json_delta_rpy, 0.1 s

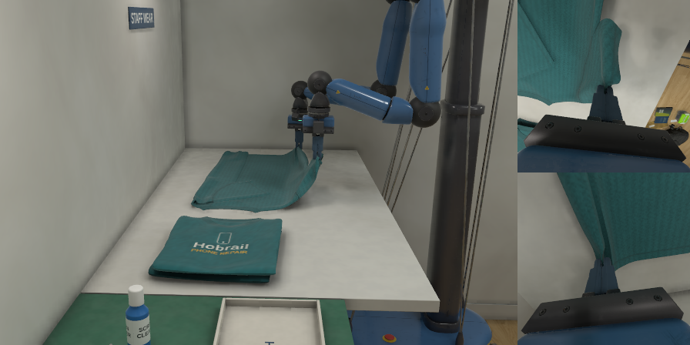R 422 -305 53, 1 0 -100, 100 0 1, 4. L 357 199 140, 0 0 -100, -100 0 0, 3. Base. Camera 390 1894 559, 9 -96 -27, -100 -9 0

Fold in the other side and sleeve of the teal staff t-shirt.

{"right": {"position": {"x": 4.4, "y": 0.2, "z": 3.3}, "grip": 0.00}, "left": {"position": {"x": 15.7, "y": 0.9, "z": 8.2}, "grip": 0.00}}
